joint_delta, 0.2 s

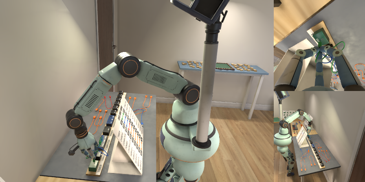R joints -24 53 83 -3 58 88, 456 210 93, -27 -14 -95, 47 -88 -1, 2, tips 0 -8 147, 9 5 147, -8 5 147. Torso joints 313. Base. Camera 190 1021 843, 6 -91 -41, -100 -8 4

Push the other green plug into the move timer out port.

R502511475500515497498t500505497i496496498m504497498 B500500500
